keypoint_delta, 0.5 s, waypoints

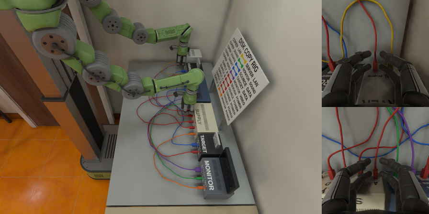R 168 824 660, -5 100 0, -3 0 100, 18, tips 18 -17 146, 18 17 147, -18 17 147, -18 -17 147. L 163 823 1101, -4 100 0, 1 0 100, 18, tips 18 17 147, 18 -17 146, -18 -17 147, -18 17 146. Base. Camera 1677, 2 77 63, 100 -2 0

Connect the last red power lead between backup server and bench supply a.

R425444500500501488499501511t500495501i500504500m500504500r500495500 L424445489500500514500500487t500506500i500494500m500495500r500506500 B500500500
